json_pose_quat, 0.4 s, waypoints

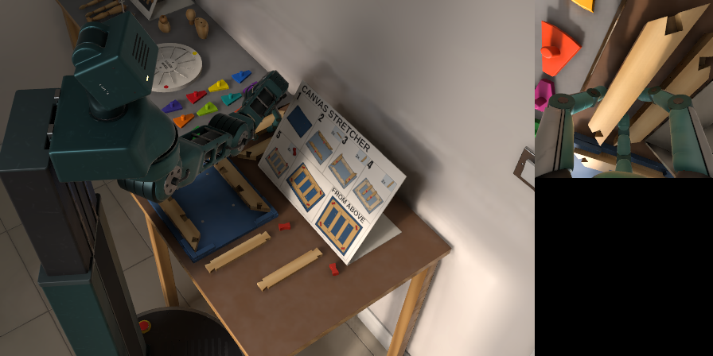R 333 537 27, 0 0 -100, 53 -85 0, 47, tips 0 -37 153, 26 15 151, -25 14 151. Base. Camera 244 -859 1457, 5 64 -76, 100 -8 0
{"arm": {"position": [0.333, 0.537, 0.027], "rotation": [0.000, 0.961, 0.275, 0.001], "gripper": 0.047, "thumb": [0.000, -0.037, 0.153], "index": [0.026, 0.015, 0.151], "middle": [-0.025, 0.014, 0.151]}, "base": [0.000, 0.000, 0.000]}

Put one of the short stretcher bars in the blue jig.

{"arm": {"position": [0.332, 0.537, 0.075], "rotation": [0.001, 0.961, 0.275, 0.000], "gripper": 0.032, "thumb": [0.000, -0.026, 0.150], "index": [0.024, 0.010, 0.150], "middle": [-0.022, 0.008, 0.149]}}
